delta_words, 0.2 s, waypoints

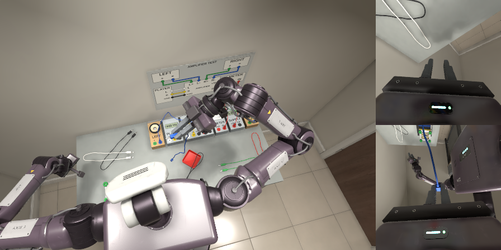R -31 625 285, -72 57 -39, 45 -4 -89, 11. L -610 1107 319, -26 93 27, -54 9 -83, 27. Base. Camera 2067, 0 89 45, 100 0 0

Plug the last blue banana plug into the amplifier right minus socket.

R away 1 tipaway 0 close 11 L right 0 cw 1 B500499500
